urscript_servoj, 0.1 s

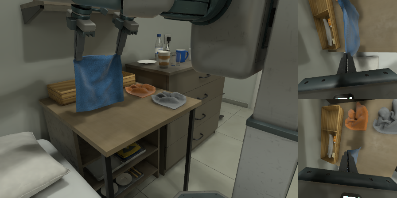R joints 100 14 -93 113 -106 89 9, 583 29 1042, 42 0 -91, -91 -1 -42, 3. L joints 98 52 -91 128 73 -85 -13, 581 240 1042, 42 0 -91, -91 0 -42, 4. Torso joints 715. Base. Camera -176 597 1160, 65 -67 -37, -72 -70 -1
servoj([1.7412, 0.2418, -1.6275, 1.9726, -1.8556, 1.5616, 0.1615]) # right
rq_move(249) # right
servoj([1.7041, 0.9082, -1.5851, 2.2361, 1.2694, -1.4883, -0.2266]) # left
rq_move(248) # left
set_torso([0.715])
set_base([0.000, 0.000, 0.0000])

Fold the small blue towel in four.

servoj([1.7213, 0.2677, -1.6436, 1.9771, -1.8837, 1.5449, 0.1466]) # right
rq_move(246) # right
servoj([1.6790, 0.8925, -1.5951, 2.2241, 1.2316, -1.4736, -0.2180]) # left
rq_move(246) # left
